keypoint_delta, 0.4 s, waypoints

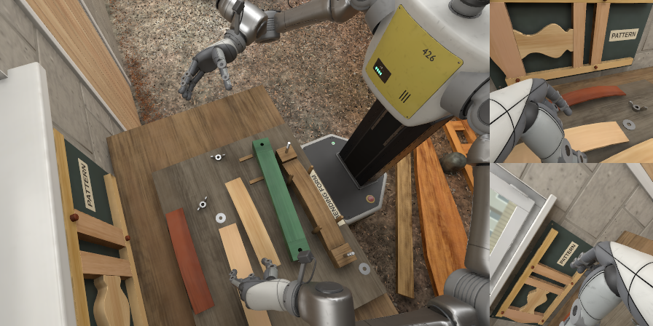R -105 501 450, -5 10 -99, -96 28 7, 104, tips 9 -10 133, 25 112 135, 7 113 135, -11 113 131. L 6 697 39, -19 84 51, 93 -1 36, 42, tips 12 -11 134, 16 -92 136, 7 -47 81, -11 -44 71. Base. Camera 835, -1 90 43, 100 1 0

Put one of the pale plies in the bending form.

R500500500500500500500500500 L482530483516502503488501495t499509500i500491500m500500500r500500500 B500500500
